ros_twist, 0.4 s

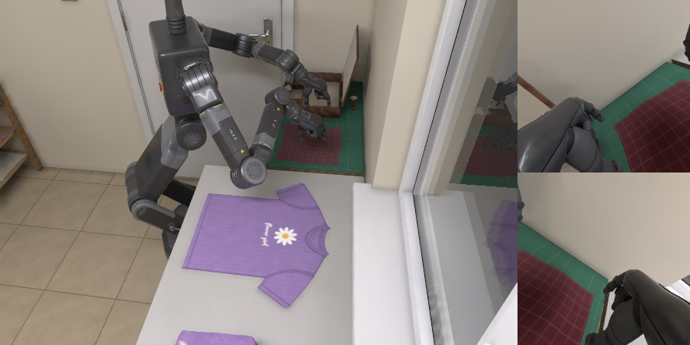R 408 -263 112, 14 -3 -99, 87 -48 14, 47, tips 15 4 125, 15 89 126, 6 43 74, -10 40 66, -21 39 59. L 507 -79 123, 11 -9 -99, -87 48 -14, 47, tips 15 -4 125, 15 -89 126, 6 -43 73, -10 -40 66, -21 -39 60. Base. Camera -132 -1427 1102, 19 71 -67, 95 -30 -5

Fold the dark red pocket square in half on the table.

right_twist: {linear: {x: -0.017, y: 0.025, z: -0.158}, angular: {x: 0.13, y: 0.28, z: 0.00}}
right_gripper: {position: 0.054}
right_thumb: {thumb_x: 0.000, thumb_y: 0.000, thumb_z: 0.000}
right_index: {index_x: 0.000, index_y: 0.000, index_z: 0.000}
right_middle: {middle_x: 0.000, middle_y: 0.000, middle_z: 0.000}
right_ring: {ring_x: 0.000, ring_y: 0.000, ring_z: 0.000}
right_little: {little_x: 0.000, little_y: 0.000, little_z: 0.000}
left_twist: {linear: {x: -0.027, y: 0.001, z: -0.180}, angular: {x: 0.14, y: 0.28, z: 0.00}}
left_gripper: {position: 0.054}
left_thumb: {thumb_x: 0.000, thumb_y: 0.000, thumb_z: 0.000}
left_index: {index_x: 0.000, index_y: 0.000, index_z: 0.000}
left_middle: {middle_x: 0.000, middle_y: 0.000, middle_z: 0.000}
left_ring: {ring_x: 0.000, ring_y: 0.000, ring_z: 0.000}
left_little: {little_x: 0.000, little_y: 0.000, little_z: 0.000}
cmd_vel: {linear: {x: 0.000, y: 0.000}, angular: {z: 0.000}}
